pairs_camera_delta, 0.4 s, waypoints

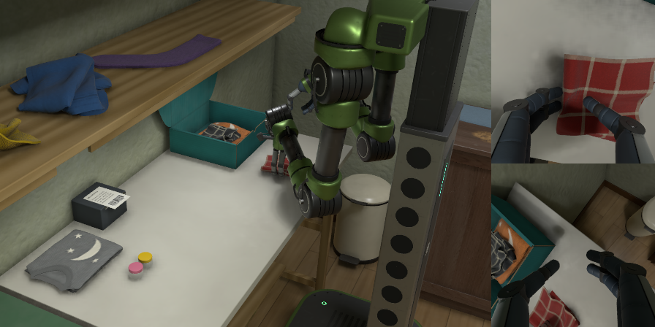R 196 -207 2223, -35 67 65, 91 9 40, 40, tips 0 -29 145, 12 28 147, -12 28 147. L 118 17 2047, -3 87 49, 26 -47 84, 30, tips 0 24 144, 12 -23 146, -12 -24 146. Base. Camera 1040, 3 -87 -49

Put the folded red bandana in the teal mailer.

R: position x=+0 y=+0 z=+0 rotation rx=+0.4 ry=-0.5 rz=+0.1 grip=+1 thumb thumb_x=+0 thumb_y=+1 thumb_z=+0 index index_x=+0 index_y=-1 index_z=+0 middle middle_x=+0 middle_y=-1 middle_z=+0 | L: position x=+2 y=-2 z=+4 grip=-30 thumb thumb_x=+0 thumb_y=-21 thumb_z=-7 index index_x=+0 index_y=+18 index_z=-5 middle middle_x=+0 middle_y=+18 middle_z=-5 | base forward=-1 left=+0 turn_left=+0.0
